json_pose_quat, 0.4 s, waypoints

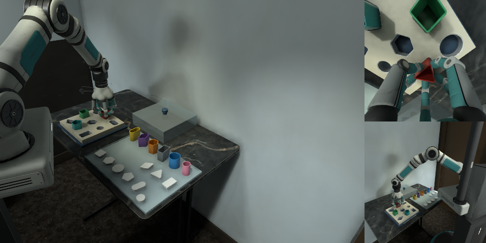R 380 530 809, 0 0 -100, 97 24 0, 30, tips 0 -20 146, 29 -8 146, 17 23 146, -12 17 146, -28 -8 146. Base. Camera 255 -662 1455, 37 77 -51, 91 -41 4
{"arm": {"position": [0.380, 0.530, 0.809], "rotation": [0.001, -0.617, -0.787, 0.002], "gripper": 0.030, "thumb": [0.000, -0.020, 0.146], "index": [0.029, -0.008, 0.146], "middle": [0.017, 0.023, 0.146], "ring": [-0.012, 0.017, 0.146], "little": [-0.028, -0.008, 0.146]}, "base": [0.000, 0.000, 0.000]}

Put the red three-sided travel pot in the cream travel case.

{"arm": {"position": [0.380, 0.530, 0.808], "rotation": [0.001, -0.617, -0.787, 0.001], "gripper": 0.033, "thumb": [0.000, -0.022, 0.147], "index": [0.031, -0.009, 0.146], "middle": [0.017, 0.024, 0.146], "ring": [-0.012, 0.018, 0.146], "little": [-0.029, -0.008, 0.146]}, "base": [0.000, 0.000, -0.001]}
